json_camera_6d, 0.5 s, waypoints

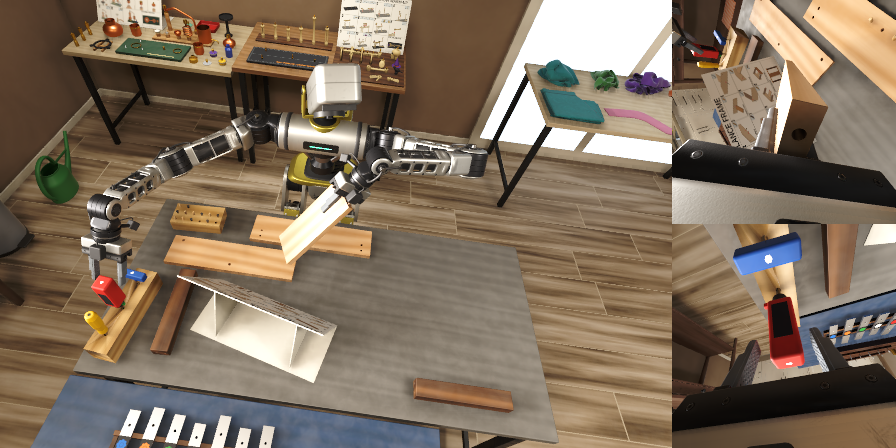R -627 148 1040, -17 91 37, 97 21 -7, 66. L -22 -42 1102, -66 61 44, 68 25 69, 18. Base. Camera 1921, 8 -62 -78
{"right": {"position": [-0.627, 0.148, 1.040], "rotation": [0.143, -0.344, 0.928, 0.975, 0.212, -0.072], "gripper": 0.066}, "left": {"position": [-0.022, -0.042, 1.102], "rotation": [-0.311, -0.755, 0.577, 0.682, 0.246, 0.689], "gripper": 0.018}, "base": [0.000, 0.000, 0.000]}

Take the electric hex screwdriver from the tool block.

{"right": {"position": [-0.635, 0.196, 1.064], "rotation": [0.143, -0.342, 0.929, 0.974, 0.213, -0.072], "gripper": 0.066}, "left": {"position": [-0.022, -0.043, 1.101], "rotation": [-0.311, -0.755, 0.578, 0.678, 0.250, 0.691], "gripper": 0.000}, "base": [0.000, 0.000, 0.000]}
